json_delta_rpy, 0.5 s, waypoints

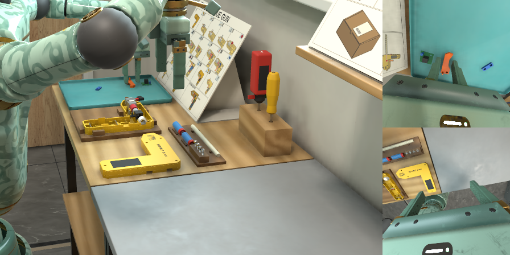R 440 -262 261, 0 1 -100, 0 -100 -1, 110. L 534 476 27, 1 0 -100, -100 -2 -1, 27. Base. Camera 95 -1418 616, 30 88 -36, 95 -32 2

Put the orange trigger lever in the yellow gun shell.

{"left": {"position": {"x": -0.1, "y": -0.2, "z": -8.0}, "rotation": {"roll": 0.1, "pitch": 0.5, "yaw": 0.0}}, "base": {"forward": 0.3, "left": -0.1, "turn_left": 0.0}}
